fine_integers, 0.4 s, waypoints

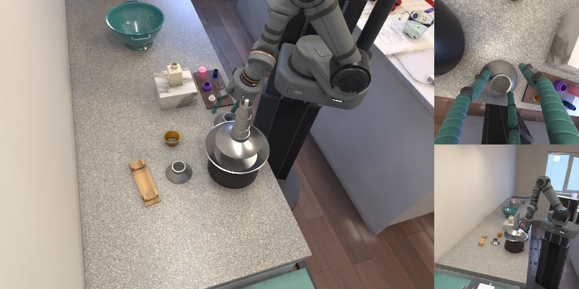R 196 -245 43, 0 -28 -96, 1 -96 28, 78. Base. Camera 978 -176 912, -60 -7 -80, -21 97 8
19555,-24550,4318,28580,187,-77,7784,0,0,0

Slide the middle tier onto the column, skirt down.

19560,-24566,4321,28579,188,-76,5624,22,-12,0
